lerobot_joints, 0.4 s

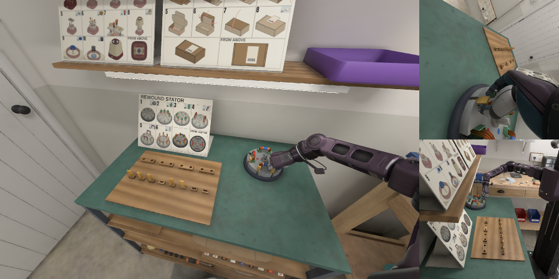R joints 93 71 -114 83 135 -52 -107, 488 -337 929, 33 -2 -94, 0 100 -3, 13, tips 13 21 104, 13 55 105, 6 37 56, -9 35 50, -18 34 45. Torso joints 688. Base. Head -7 39. Camera 136 -14 1420, 77 -10 -63, -13 -99 0
{"j1.pos": 93.0, "j2.pos": 71.2, "j3.pos": -113.5, "j4.pos": 83.0, "j5.pos": 134.9, "j6.pos": -52.0, "j7.pos": -106.8, "grip.pos": 16, "thumb_x.pos": 12.9, "thumb_y.pos": 21.0, "thumb_z.pos": 104.3, "index_x.pos": 13.1, "index_y.pos": 55.5, "index_z.pos": 105.4, "middle_x.pos": 5.7, "middle_y.pos": 37.2, "middle_z.pos": 56.0, "ring_x.pos": -8.6, "ring_y.pos": 35.1, "ring_z.pos": 50.0, "little_x.pos": -18.1, "little_y.pos": 34.2, "little_z.pos": 45.2, "t1.pos": 687.7, "forward.pos": 0.0, "left.pos": 0.0, "turn_left.pos": 0.0, "pan.pos": -7.3, "tilt.pos": 39.3}

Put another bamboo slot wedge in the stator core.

{"j1.pos": 95.1, "j2.pos": 71.9, "j3.pos": -113.0, "j4.pos": 84.4, "j5.pos": 133.4, "j6.pos": -53.5, "j7.pos": -104.3, "grip.pos": 16, "thumb_x.pos": 13.0, "thumb_y.pos": 21.4, "thumb_z.pos": 104.2, "index_x.pos": 13.1, "index_y.pos": 56.6, "index_z.pos": 105.4, "middle_x.pos": 5.7, "middle_y.pos": 35.4, "middle_z.pos": 61.5, "ring_x.pos": -8.6, "ring_y.pos": 35.1, "ring_z.pos": 53.0, "little_x.pos": -18.3, "little_y.pos": 34.2, "little_z.pos": 47.9, "t1.pos": 687.7, "forward.pos": 0.0, "left.pos": -0.1, "turn_left.pos": 0.0, "pan.pos": -7.1, "tilt.pos": 39.5}
